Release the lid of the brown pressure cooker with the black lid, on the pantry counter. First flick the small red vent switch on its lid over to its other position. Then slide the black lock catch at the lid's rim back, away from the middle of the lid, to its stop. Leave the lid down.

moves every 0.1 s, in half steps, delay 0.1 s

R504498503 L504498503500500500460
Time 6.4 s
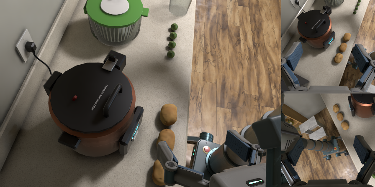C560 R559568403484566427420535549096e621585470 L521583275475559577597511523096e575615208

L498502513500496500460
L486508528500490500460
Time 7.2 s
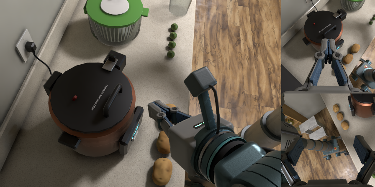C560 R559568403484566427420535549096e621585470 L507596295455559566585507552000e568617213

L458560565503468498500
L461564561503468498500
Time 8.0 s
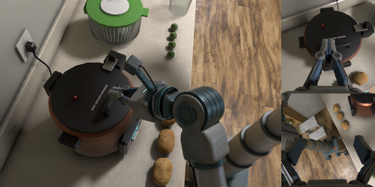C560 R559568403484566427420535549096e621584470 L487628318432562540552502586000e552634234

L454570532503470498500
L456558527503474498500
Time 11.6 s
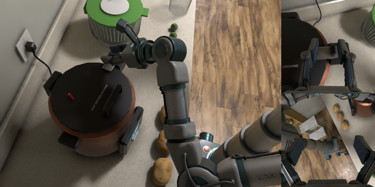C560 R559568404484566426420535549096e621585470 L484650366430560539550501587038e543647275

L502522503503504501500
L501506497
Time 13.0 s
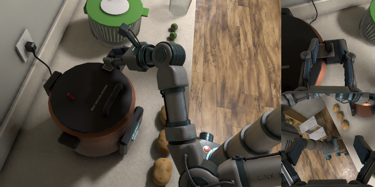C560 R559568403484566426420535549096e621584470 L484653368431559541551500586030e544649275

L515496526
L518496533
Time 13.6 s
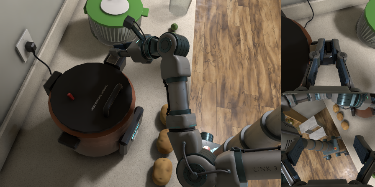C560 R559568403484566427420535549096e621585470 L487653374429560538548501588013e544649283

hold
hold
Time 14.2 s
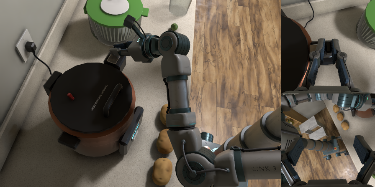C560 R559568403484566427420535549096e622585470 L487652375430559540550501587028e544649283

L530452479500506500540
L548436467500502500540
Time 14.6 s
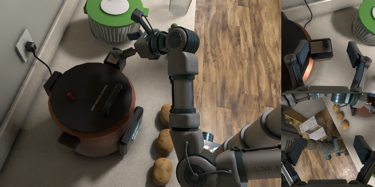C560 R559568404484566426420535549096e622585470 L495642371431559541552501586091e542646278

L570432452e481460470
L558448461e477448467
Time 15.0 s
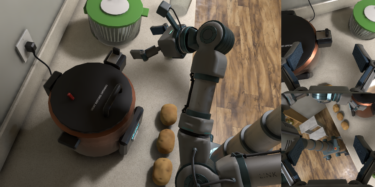C560 R559568403484566426420535549096e621584470 L509628362430559541551500586096e539636272

hold
hold
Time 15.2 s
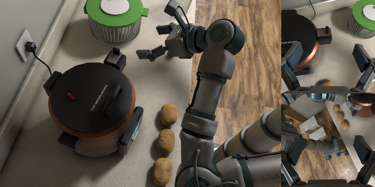C560 R559568403484566426420535549096e621585470 L510627361431559541552500586096e538635272

hold
hold
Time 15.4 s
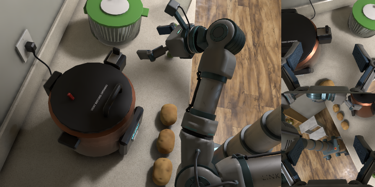C560 R559568404484566426420535549096e621585470 L510627361431559541551500586096e538635272

L503496496
hold
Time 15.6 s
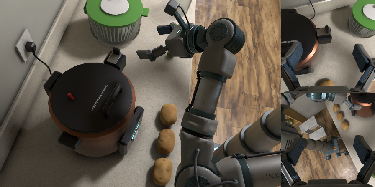C560 R559568404484566426420535549096e621585470 L510627361431559541551500586096e538635272

hold
hold
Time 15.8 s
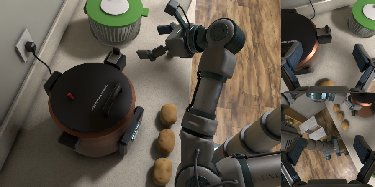C560 R559568404484566426420535549096e621584470 L510627361431559541552500586096e538635272

hold
hold
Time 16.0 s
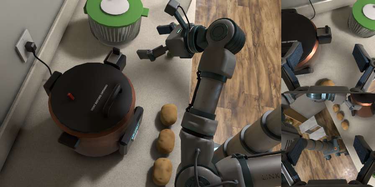C560 R559568404484566426420535549096e621584470 L510627361431559541552500586096e538635272

hold
hold
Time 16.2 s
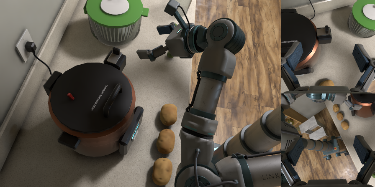C560 R559568404484566426420535549096e621584470 L510627361431559541552500586096e538635272

done
